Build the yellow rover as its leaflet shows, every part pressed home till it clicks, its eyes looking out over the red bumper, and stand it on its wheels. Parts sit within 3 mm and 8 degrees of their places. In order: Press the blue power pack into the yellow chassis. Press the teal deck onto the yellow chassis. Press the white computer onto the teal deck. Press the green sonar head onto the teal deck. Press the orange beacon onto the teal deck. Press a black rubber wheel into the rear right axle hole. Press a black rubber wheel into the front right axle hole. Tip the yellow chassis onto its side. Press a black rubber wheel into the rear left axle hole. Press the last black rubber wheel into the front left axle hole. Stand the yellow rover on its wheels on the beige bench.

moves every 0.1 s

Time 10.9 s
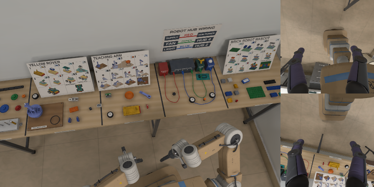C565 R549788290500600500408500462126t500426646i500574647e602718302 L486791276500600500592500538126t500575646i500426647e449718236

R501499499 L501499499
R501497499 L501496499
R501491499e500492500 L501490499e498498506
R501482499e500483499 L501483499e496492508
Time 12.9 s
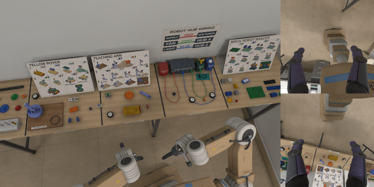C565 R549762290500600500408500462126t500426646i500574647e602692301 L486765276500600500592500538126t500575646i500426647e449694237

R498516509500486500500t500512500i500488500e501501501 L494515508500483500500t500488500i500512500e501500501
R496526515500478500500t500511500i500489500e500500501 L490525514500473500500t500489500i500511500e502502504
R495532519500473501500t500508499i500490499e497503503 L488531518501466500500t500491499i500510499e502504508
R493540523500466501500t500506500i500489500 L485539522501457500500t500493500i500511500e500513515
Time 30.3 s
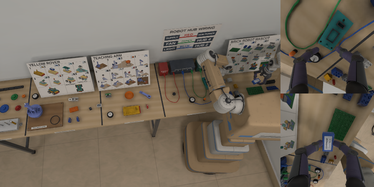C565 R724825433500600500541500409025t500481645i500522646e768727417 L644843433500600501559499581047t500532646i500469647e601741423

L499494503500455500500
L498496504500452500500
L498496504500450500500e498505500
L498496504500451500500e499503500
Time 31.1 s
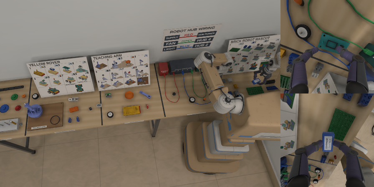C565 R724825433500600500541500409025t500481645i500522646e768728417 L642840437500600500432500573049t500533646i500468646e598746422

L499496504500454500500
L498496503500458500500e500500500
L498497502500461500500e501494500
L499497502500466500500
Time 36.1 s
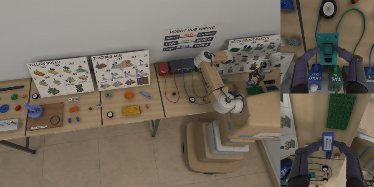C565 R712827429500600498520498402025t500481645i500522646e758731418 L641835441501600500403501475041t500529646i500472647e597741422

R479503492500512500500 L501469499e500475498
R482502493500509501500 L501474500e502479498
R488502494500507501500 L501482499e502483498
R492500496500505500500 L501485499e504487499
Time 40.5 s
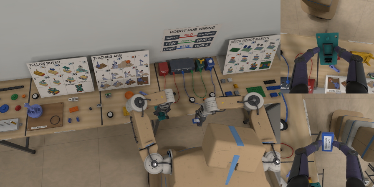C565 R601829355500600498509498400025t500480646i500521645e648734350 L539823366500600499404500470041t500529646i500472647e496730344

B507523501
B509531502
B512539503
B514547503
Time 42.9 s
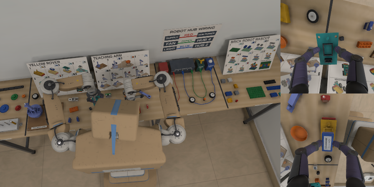C565 R486828383500600498514498401025t500480646i500521645e534734380 L423823391500600499406500465041t500529646i500472647e382730366

Rt500535481i500451466
hold
hold
hold
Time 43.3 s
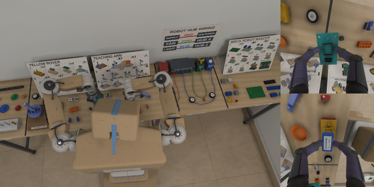C565 R486828383500600498514498401025t500480646i500521645e533734380 L423823391500600499406500465041t500529646i500472647e381730366

R500508498
R498518497
R498522497
R499520498
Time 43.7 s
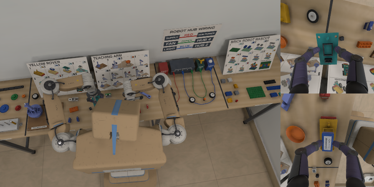C565 R485835382501600498514498401025t500480646i500521645e532739380 L423823391500600499406500465041t500529646i500472647e382730366

R500516498
R500512499
R500507499
R501504498
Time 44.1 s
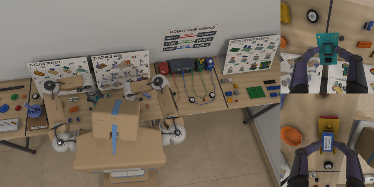C565 R485841382501600498514498401025t500480646i500521645e530743380 L423823391500600499406500465041t500529646i500472647e382730366

R501502499
hold
hold
R501499499
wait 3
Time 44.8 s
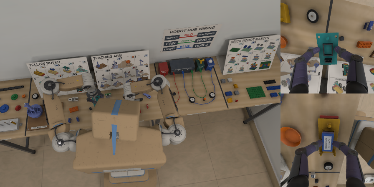C565 R485842382500600498514498401025t500480646i500521645e530744380 L423823391500600499406500465041t500529646i500472647e382730366

R501500498501500499500
R501501497502500499500
R501503497
R502505498
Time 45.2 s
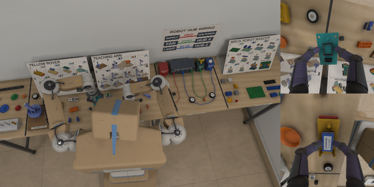C565 R485843382501600500514499401025t500480646i500521645e529744380 L423823391500600499406500465041t500529646i500472647e382730366

R501506499
R501507500
R502509500
R501510499i500451467
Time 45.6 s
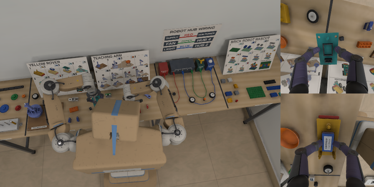C565 R485845382501600499514499401025t500480645i500521644e529746380 L423823391500600499406500465041t500529646i500472647e382730366

R501509499
R501509500t500535479i500452470
R501510500
R501510499
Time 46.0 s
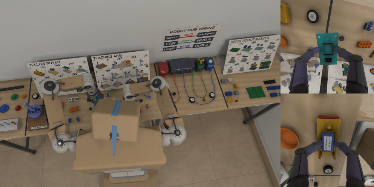C565 R485845382501600499514499401025t500481645i500522644e529746380 L423823391500600499406500465041t500529646i500472647e382730366

R501510499
R501511499
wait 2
R501504499
R502500499
R501499499
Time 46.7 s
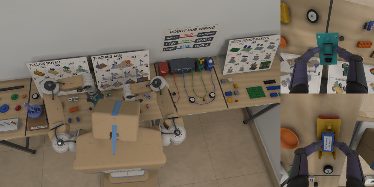C565 R485845382501600499514499401025t500481644i500522644e529746380 L423823391500600499406500465041t500529646i500472647e382730366

hold
hold
R501499498t500519492i500472489
R501498499t500501500i500499500
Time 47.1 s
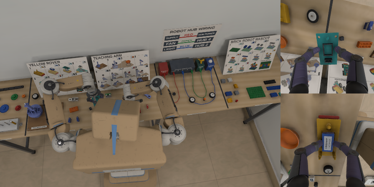C565 R485845382501600499514499401026t500480645i500522644e529746380 L423823391500600499406500465041t500529646i500472647e382730366

R501497499t500498500i500502500
R501495499t500497500i500504500 L501499498500501500500
R501490498t500492500i500506501 L504499496500507500500
R502483499t500490500i500508501 L509499493500515500500
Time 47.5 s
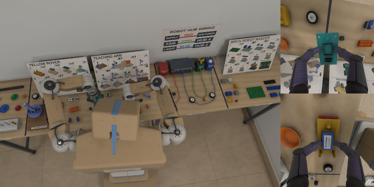C565 R485843382501600500514499401037t500474645i500527645e530745380 L424823390500600499404500471041t500529646i500472647e382730366

R508474502t500493501i500505502 L514499489500525500500
R516469505i500502501 L518500486500532500500
R524472509 L522501484500539500500
R530477512 L525502482500544500500e521495505
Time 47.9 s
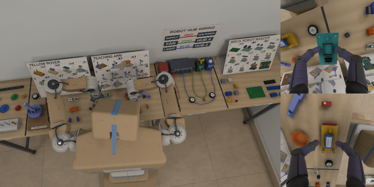C565 R492832385501600500514500401046t500469646i500531646e537737381 L431824385500600499402500520041t500529646i500472647e386729368

R531482512 L525502481500545500500
R528485511 L524502482500544500500
R522488508 L521503483499540500500
R518490507 L519503485499537499500
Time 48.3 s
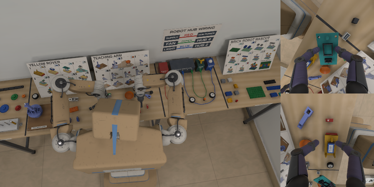C565 R503826389501600500514500401045t500469646i500531646e548732381 L441826378499600499431501572041t500529646i500472647e395727369

R513492505 L516502487500531499500
R509494503 L514501488500527499500
R505496501 L512501490500522500500e514498501
L510501492500519500500e513497500
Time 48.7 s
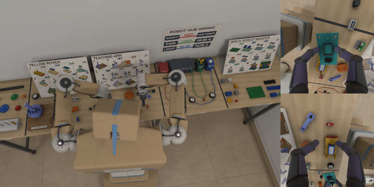C565 R506824391501600500514499401045t500469646i500531646e552731381 L446827374500600499459501591041t500529646i500472647e401727370

L507500494500514500500
L504500495500509499500
L502500497500504499500
hold
